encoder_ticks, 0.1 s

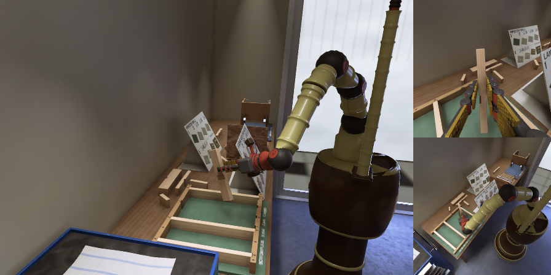R joints -71 36 20 86 -75 70 -41, 478 526 1029, 87 -28 -41, -30 -95 0, 18. Torso joints 245. Base. Camera 28 1545 1506, 44 -85 -30, -88 -47 2
1239,2462,2272,3021,1191,2849,1583,18,245,0,0,2048

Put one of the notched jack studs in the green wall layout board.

1273,2389,2277,3088,1205,2721,1532,8,245,0,0,2048
